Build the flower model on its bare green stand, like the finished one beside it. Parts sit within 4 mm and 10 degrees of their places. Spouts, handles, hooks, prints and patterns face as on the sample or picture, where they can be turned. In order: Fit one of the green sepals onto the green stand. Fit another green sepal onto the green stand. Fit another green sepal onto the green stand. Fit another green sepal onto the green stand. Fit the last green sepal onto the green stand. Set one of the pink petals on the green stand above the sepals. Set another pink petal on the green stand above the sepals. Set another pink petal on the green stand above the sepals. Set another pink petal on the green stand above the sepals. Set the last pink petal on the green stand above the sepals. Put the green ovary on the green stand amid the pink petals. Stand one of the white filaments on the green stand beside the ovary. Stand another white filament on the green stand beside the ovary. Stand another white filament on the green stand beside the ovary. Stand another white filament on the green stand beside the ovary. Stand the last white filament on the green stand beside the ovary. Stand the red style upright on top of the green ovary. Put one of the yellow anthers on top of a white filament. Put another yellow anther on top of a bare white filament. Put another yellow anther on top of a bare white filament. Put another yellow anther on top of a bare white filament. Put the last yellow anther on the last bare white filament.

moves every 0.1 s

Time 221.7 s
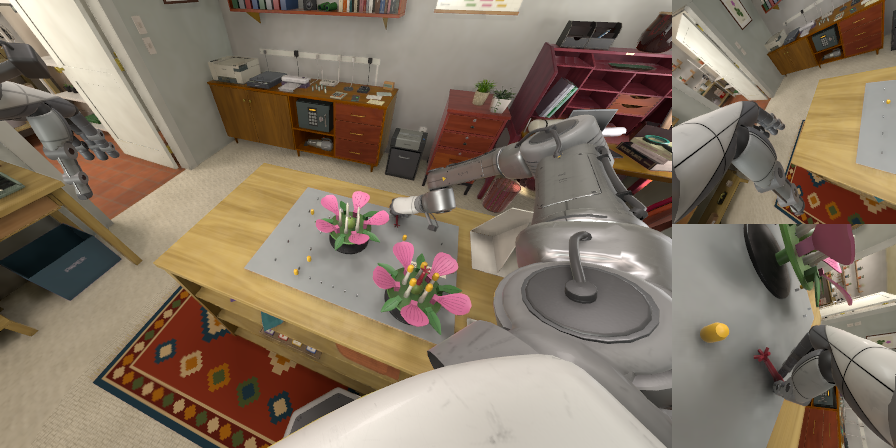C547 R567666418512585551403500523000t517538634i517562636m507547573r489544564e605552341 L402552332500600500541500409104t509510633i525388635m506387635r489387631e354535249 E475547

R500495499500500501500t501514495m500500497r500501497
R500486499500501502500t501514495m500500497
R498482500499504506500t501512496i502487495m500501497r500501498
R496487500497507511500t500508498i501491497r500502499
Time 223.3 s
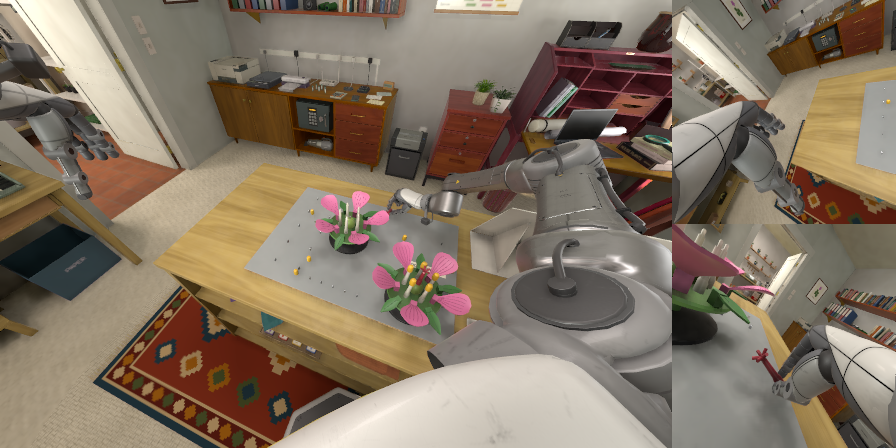C547 R560659420467589530441455567001t516538634i517562636m507548570r489546562e608560338 L401552332500600500541500409104t509510633i525388635m506387635r489387631e354535249 E475547

R495498501491509514500
R496498501490509513500
R496499501490509513500
R496499501490509512500
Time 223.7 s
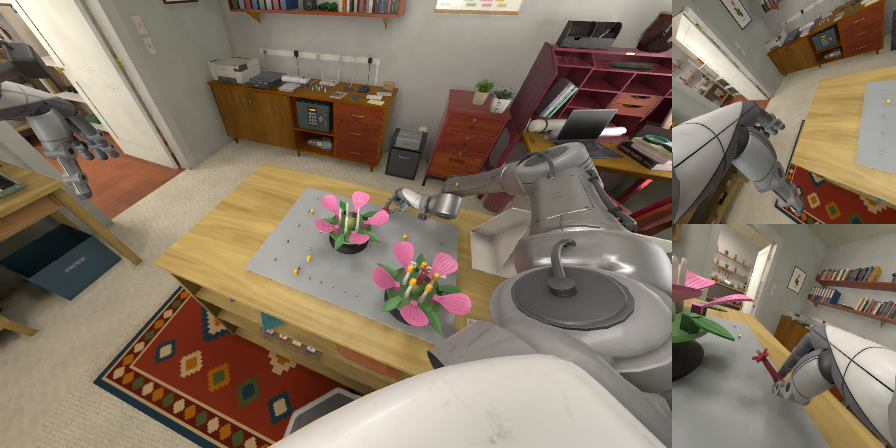C547 R557659421452585523460456580001t516538634i517562636m507548570r489546562e607563339 L402552332500600500541500409104t509510633i525388635m506387635r489387631e354535249 E475547

R496499501489508512500
R495499501489508512500
R495500501489508512500
R496501501488508512500
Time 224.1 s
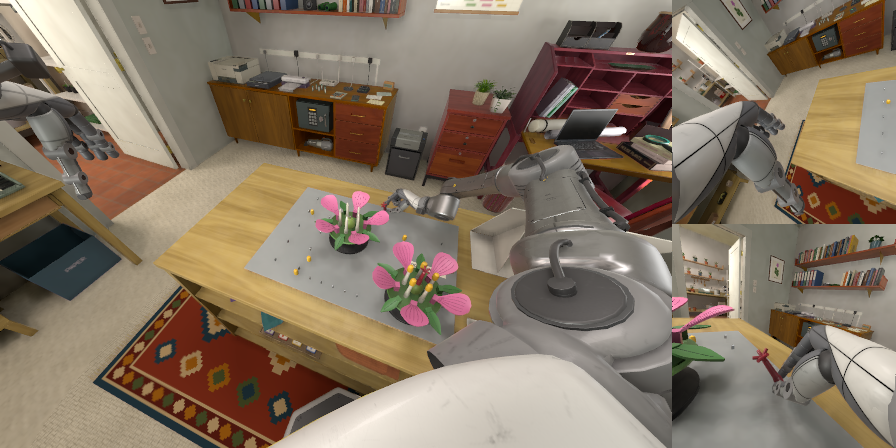C547 R555659422440578516478464591001t516538634i517562636m507548570r489546562e605565340 L402552332500600500541500409104t509510633i525388635m506387635r489387631e354535249 E475547

R495501501488508511500
R496501501488507511500
R496502501487507511500
R496503501486507511500
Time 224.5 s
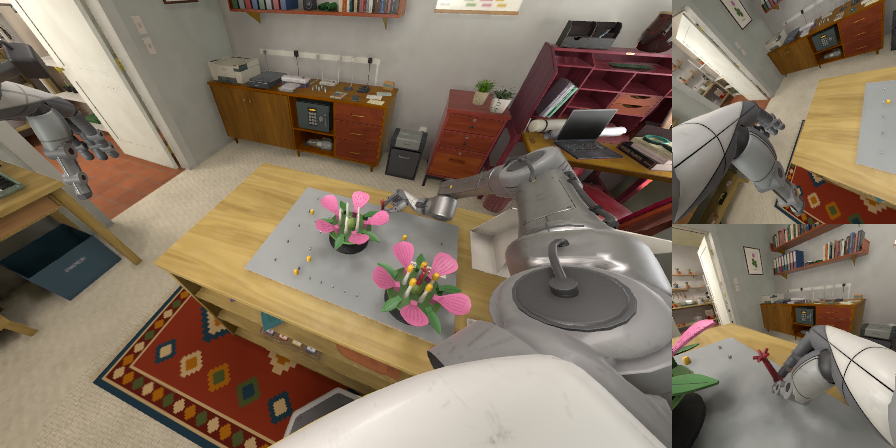C547 R553660423428569509493480598001t516538634i517562636m507548570r489546562e602566342 L402552332500600500541500409104t509510633i525388635m506387635r489387631e354535249 E475547

R498504501487506510500
R499505500489505508500
R499504499491504506500
R500503499494503504500
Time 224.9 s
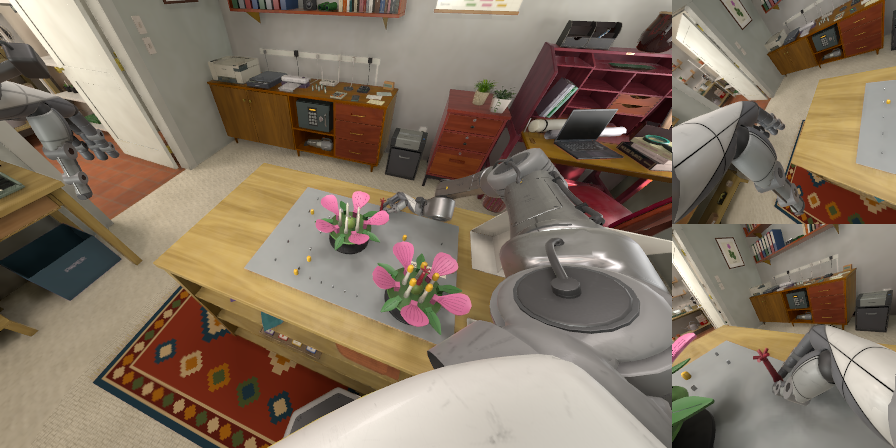C547 R552662423420560504502497600001t516538634i517562636m507548570r489546562e598568343 L402552332500600500541500409104t509510633i525388635m506387635r489387631e354535248 E475547

R499502498497501503500
hold
R500499499500500500500
hold
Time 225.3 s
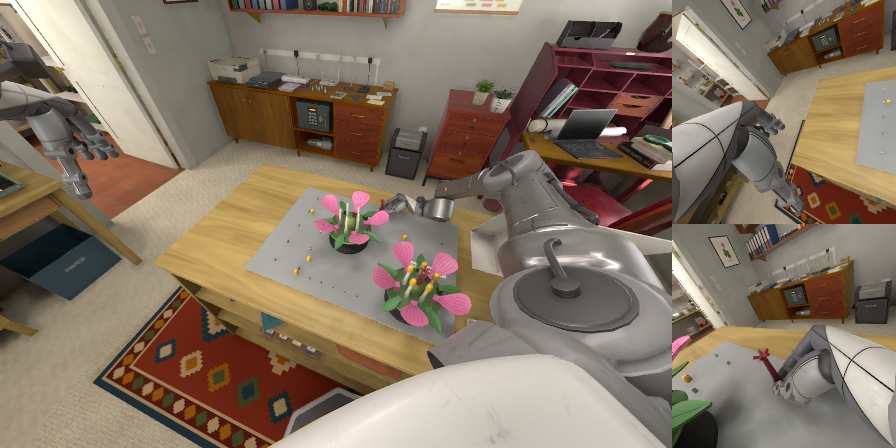C547 R552663423418558503503500600001t516538634i517562636m507548570r489546562e597570344 L402552332500600500541500409104t509510633i525388635m506387635r489387631e354535248 E475547

hold
R499501498499500501500
R499504499
R499505499499500501500
